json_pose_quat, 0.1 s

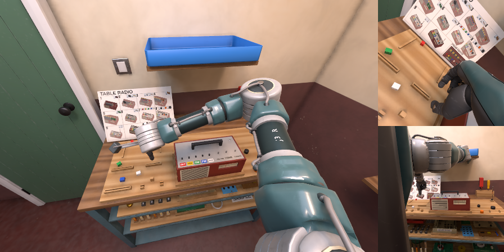R 540 -102 154, 3 -1 -100, 98 -19 3, 17, tips 15 25 125, 15 70 126, 6 44 74, -10 41 66, -22 39 59. Base. Head -31 40. Camera 127 -47 628, 66 -39 -64, -51 -86 0
{"arm": {"position": [0.540, -0.102, 0.154], "rotation": [0.012, 0.771, 0.637, 0.010], "gripper": 0.017, "thumb": [0.015, 0.025, 0.125], "index": [0.015, 0.070, 0.126], "middle": [0.006, 0.044, 0.074], "ring": [-0.010, 0.041, 0.066], "little": [-0.022, 0.039, 0.059]}, "base": [0.000, 0.000, 0.000], "head": [-0.532, 0.694]}

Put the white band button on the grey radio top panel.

{"arm": {"position": [0.556, -0.053, 0.133], "rotation": [0.022, 0.754, 0.656, 0.019], "gripper": 0.000, "thumb": [0.017, 0.045, 0.119], "index": [0.018, 0.048, 0.119], "middle": [0.006, 0.044, 0.072], "ring": [-0.010, 0.041, 0.064], "little": [-0.021, 0.040, 0.058]}}
